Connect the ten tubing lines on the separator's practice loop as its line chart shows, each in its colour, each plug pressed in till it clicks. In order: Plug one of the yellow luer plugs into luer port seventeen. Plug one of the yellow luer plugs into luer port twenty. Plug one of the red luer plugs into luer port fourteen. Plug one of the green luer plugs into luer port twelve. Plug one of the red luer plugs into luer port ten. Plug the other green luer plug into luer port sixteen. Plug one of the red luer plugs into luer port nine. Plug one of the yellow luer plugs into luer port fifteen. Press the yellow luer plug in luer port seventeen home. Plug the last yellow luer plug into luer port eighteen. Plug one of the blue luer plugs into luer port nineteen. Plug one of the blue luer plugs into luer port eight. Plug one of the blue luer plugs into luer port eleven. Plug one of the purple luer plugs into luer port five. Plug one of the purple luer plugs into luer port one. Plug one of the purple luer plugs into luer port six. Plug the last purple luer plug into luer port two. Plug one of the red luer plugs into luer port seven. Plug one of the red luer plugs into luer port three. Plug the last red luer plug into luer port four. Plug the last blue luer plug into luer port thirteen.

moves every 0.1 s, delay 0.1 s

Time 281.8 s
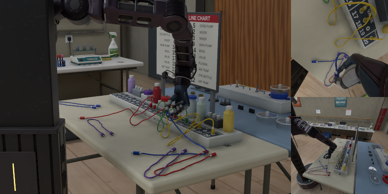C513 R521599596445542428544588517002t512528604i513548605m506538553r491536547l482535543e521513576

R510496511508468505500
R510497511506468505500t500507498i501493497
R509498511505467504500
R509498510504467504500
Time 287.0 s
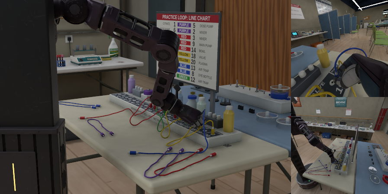C513 R555617621556568547565499424003t511528604i513547605m506538553r491536547l482535543e515537577

hold
hold
R501500502500500501500t502512496i502489496
R503501505500500502500i502488496
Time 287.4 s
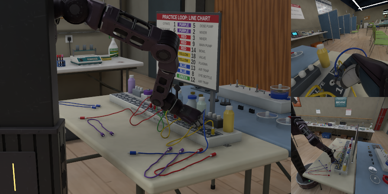C513 R555617621556568547565499424003t511528604i513547605m506538553r491536547l482535543e515537577

R506502508500500503500t502513496
R507504509500500504500
R505504508500500504500
R503504506i502487495
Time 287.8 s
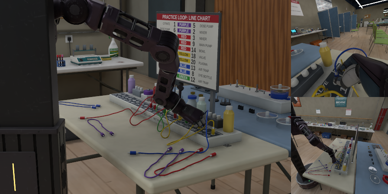C513 R557618624553571547565502424002t511528604i513547605m506538553r491536547l482535543e515538579

hold
hold
R499500500
hold
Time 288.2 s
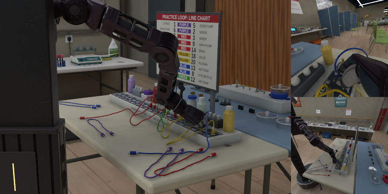C513 R558619625552571547565503424002t511528604i513547605m506538553r491536547l482535543e514539579

hold
R499500500500500499500
R500500500499500497500
R500501500
R500502500
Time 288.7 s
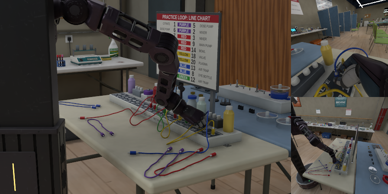C513 R558619625553571547565501424002t511528604i513547605m506538553r491536547l482535543e514539580

R499503500
R499504500
R499504500
R499505500t503515495i503486494
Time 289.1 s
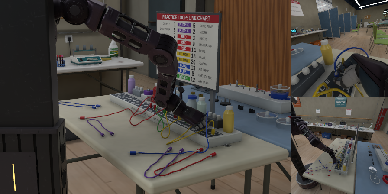C513 R558620625554570546565500424002t511528604i513547605m506538553r491536547l482535543e513541580

R498506500t503518494i503483493
R498506501t503521492i504481491
R500506501t502523490i502478489
R501506501t503526489i504476487
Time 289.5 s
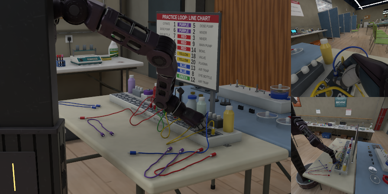C513 R558621625554570546565500424002t513528604i515546605m506538553r491536547l482535543e512542580

R500507500t504528487i506474485
R499507498i505473485
R497507498t503529486
R496507500
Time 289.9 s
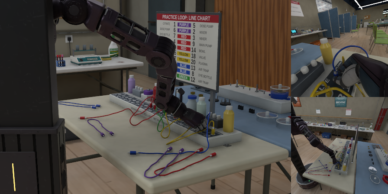C513 R558622625554570547565500424001t514528604i514546605m506538553r491536547l482535543e512543580

R497507502
R498508503
hold
R499508502
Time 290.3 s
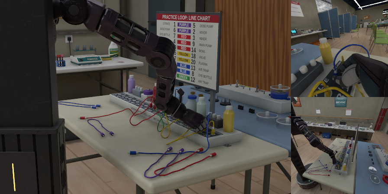C513 R558622625555570546565500424001t516529604i514547605m506538553r491536547l482535543e512543580

hold
hold
R498506501499499500500i505472483
R498504502499499499500
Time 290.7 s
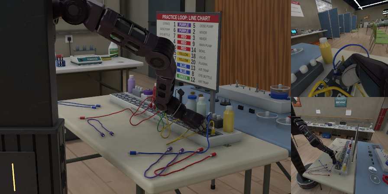C513 R558622625555570547565500424001t516529604i514547605m506538553r491536547l482535543e512543581

R497503502499500497500t500529486i505471483
R496503502498500495500t501529486
R496504502498500494500
R496504502498499494500
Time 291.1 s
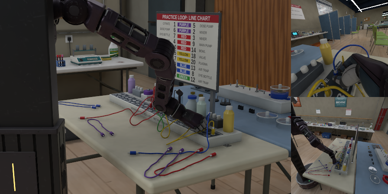C513 R558622625558568546565496424001t516529604i514547605m506538553r491536547l482535543e511545581

R497505502499499495500
R497506502
R498507502500500499500
R498508501
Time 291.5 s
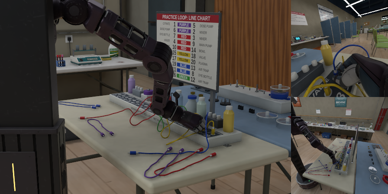C513 R558622625562564545565490425001t516529604i514547605m506538553r491536547l482535543e509547582

R498509501
hold
R498506502
hold
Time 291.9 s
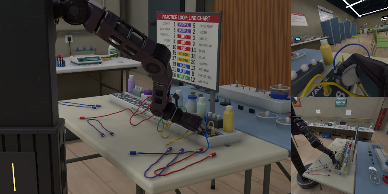C513 R558623625563563545565489424000t516529604i514547605m506538553r491536547l482535543e508549582

hold
R498503502
R498500502t499521491i503479489m500500502r500500501l500500501
Rt497505498i500496497m500499504r500497503l500499503
R498500501t497493501i499508500m500498507r500498505l501497505
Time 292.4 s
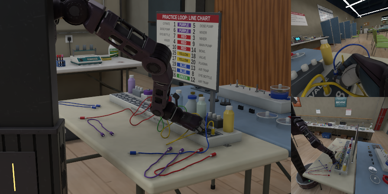C513 R558623625563564545565489425001t516530604i514548605m506538554r492536548l482535543e508548582

R497496500499498501500t497491501i498510500m499499508l501498505
R496489498498496501500t497490501i499509500m499500506r500500503
R494477495496489502500t499495500i499507500m500500504l500500502
R492467492494481503500t500499500i499505500m500501503r500500502
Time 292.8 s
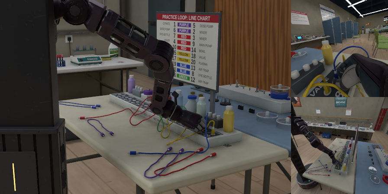C513 R556621625560566546568489427013t513521605i513557605m505536562r492534553l482533549e510546581

R490462490492475504500l500500501
R489462490491474504500i499500500m500501500r500500502
R490466492492479504500i500497500m500500498
R491473494494485503500
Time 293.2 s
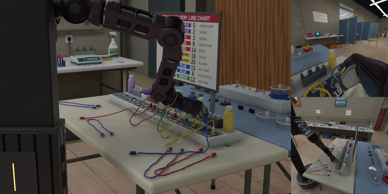C513 R552607621540574554588486454015t513521605i512561605m505537564r492534555l482533550e519525575

R493480500
R494484506500497501500
R491482518505500502500
R487479526511502504500i500499500
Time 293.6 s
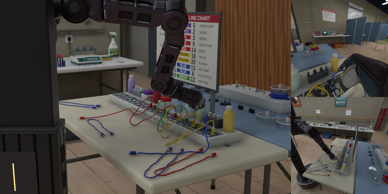C513 R550599622533576556592487463014t513521605i512558605m505537562r492534555l482533550e521513575

R485483528517504508500
R487491523520505510500
R492497515516504508500
R495499508510502504500
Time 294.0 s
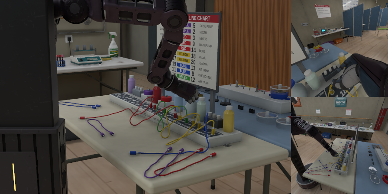C513 R544593632529565570590506457014t513521605i512558605m505537562r492534555l482533550e522511575

hold
hold
hold
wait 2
B501501499
